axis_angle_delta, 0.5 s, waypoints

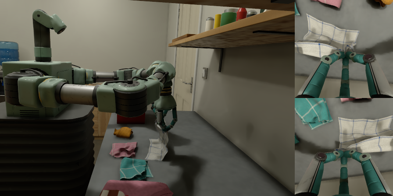R 551 -91 147, 10 1 -100, 67 74 7, 0, tips 0 -9 144, 6 4 143, -5 3 143. L 551 73 147, 10 -2 -100, -58 81 -7, 3, tips 0 13 144, 6 0 147, -9 1 147. Base. Camera 386 -898 443, 10 98 -20, 100 -9 4

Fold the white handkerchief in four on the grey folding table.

right position: 5.5 -0.2 -4.2; rotation: 0.02 -1.00 -0.01 4.5; thumb: 0.0 1.0 -0.6; index: -1.3 -0.8 -0.9; middle: 1.3 -0.7 -0.9
left position: 5.5 0.1 -4.2; rotation: -0.16 -0.99 -0.02 4.8; gripper: 1.0; thumb: 0.0 -0.9 -0.5; index: -2.2 0.9 -1.6; middle: 2.4 0.8 -1.5
base: 0.0 0.0 0.0
